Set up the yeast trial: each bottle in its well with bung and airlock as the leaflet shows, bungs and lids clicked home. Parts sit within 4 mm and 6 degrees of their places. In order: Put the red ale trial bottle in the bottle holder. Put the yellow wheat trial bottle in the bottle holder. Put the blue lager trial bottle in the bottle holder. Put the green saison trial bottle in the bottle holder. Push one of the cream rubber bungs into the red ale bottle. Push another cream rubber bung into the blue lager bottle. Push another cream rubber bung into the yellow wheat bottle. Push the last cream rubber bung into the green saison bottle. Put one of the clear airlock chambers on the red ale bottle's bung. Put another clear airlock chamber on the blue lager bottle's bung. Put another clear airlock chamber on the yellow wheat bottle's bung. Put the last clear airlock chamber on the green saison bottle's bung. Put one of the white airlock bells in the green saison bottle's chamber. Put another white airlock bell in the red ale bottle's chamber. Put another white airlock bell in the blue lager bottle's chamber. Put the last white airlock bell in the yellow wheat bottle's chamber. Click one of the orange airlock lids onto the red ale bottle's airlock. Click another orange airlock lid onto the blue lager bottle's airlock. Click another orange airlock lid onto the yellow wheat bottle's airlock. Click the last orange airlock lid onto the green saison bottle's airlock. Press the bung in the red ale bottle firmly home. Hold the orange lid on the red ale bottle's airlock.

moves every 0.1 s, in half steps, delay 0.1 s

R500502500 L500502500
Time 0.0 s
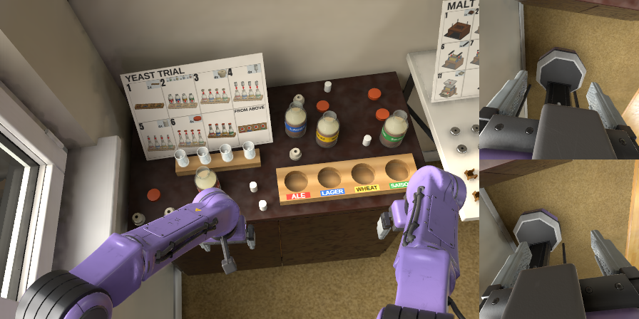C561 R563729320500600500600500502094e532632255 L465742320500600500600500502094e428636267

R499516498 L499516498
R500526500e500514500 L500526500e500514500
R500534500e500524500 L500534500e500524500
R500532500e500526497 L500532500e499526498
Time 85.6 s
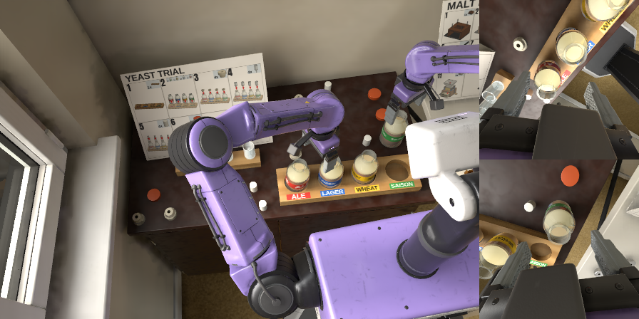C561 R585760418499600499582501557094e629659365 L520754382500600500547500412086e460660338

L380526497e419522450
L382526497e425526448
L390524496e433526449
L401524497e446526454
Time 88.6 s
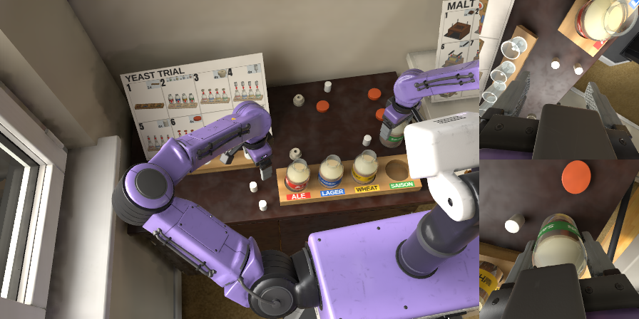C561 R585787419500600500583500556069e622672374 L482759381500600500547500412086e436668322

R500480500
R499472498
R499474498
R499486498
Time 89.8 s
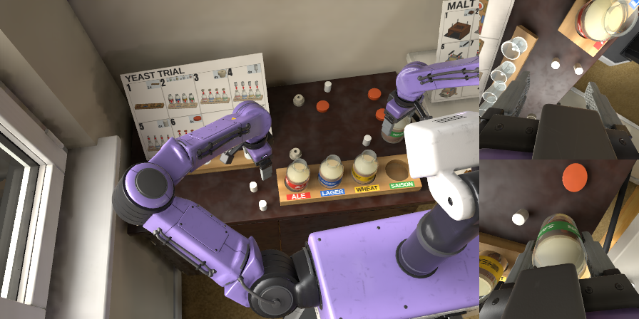C561 R585779418500600500581500559069e624668372 L482759381500600500547500412086e436668322

R499454483500464500500
R498452470500456500500
R497460459500452500500e538478473
R497470450500450500500
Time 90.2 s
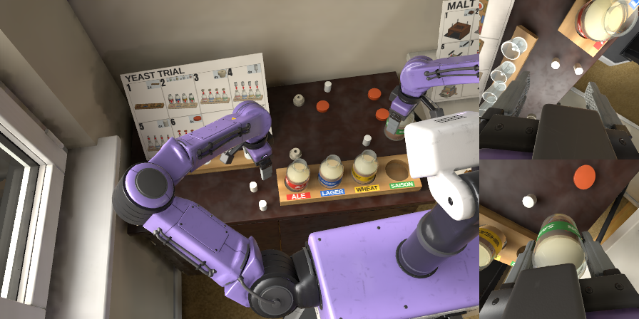C561 R584769414500600500562500579069e630662367 L482759381500600500547500412086e436668322

R498482444500450500500
R498492442500450500500
R495500439500450500500
R494506437499450498500
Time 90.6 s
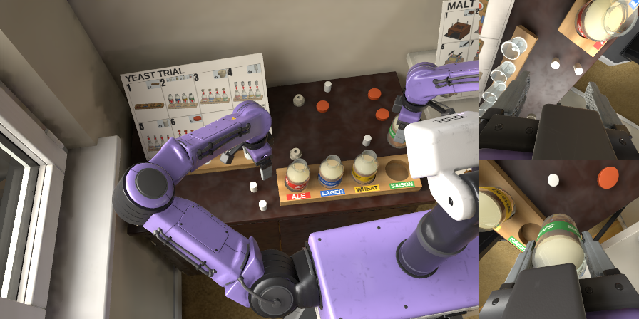C561 R584765403500600501533499594069e636660362 L482759381500600500547500412086e436668322

R494508434499452498500e525500487
R497508432499452498500e528502487
R498516436498454501500e524504491
R498534444498462501500e510508502
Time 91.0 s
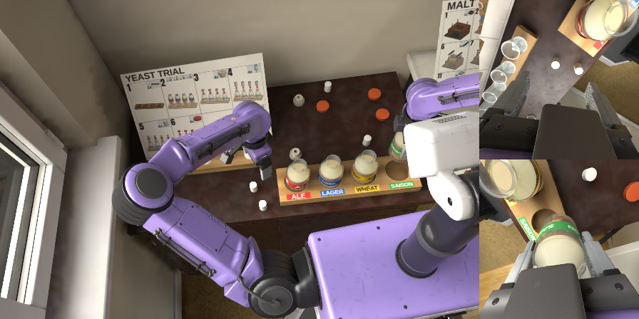C561 R583765393501600501506499600069e640660361 L482759381500600500547500412086e436668322

R498548460498474501500
R498548478500486500500
R499536493
hold
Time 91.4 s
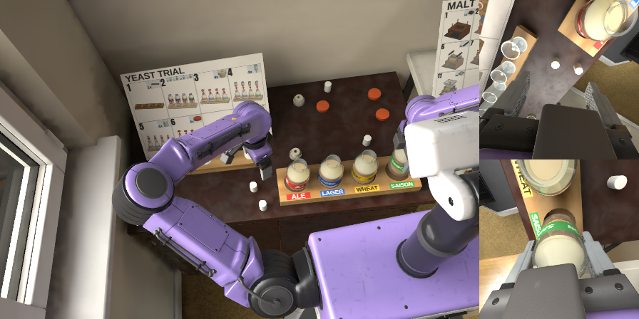C561 R583772386500600500490500599069e640661362 L482759381500600500547500412086e436668322

hold
R500506500
hold
hold
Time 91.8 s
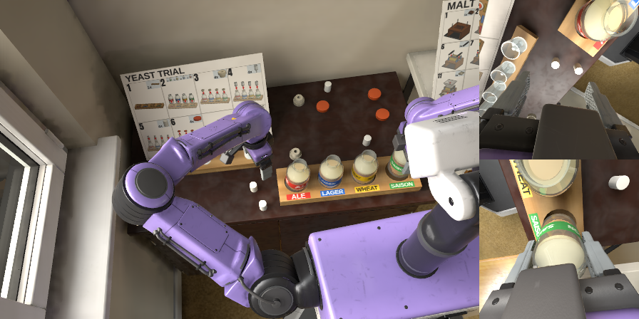C561 R583773386500600500490500600069e640662363 L482759381500600500547500412086e436668322

hold
R500516500
R499524498
R499530498
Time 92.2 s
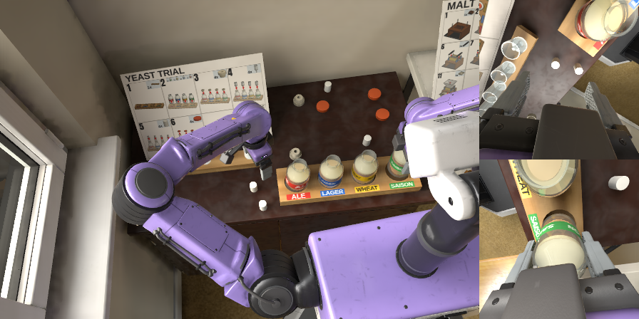C561 R583774386500600500490500600069e639662363 L482759381500600500547500412086e436668322

R500530500
R500530500
R499530498
R499526498
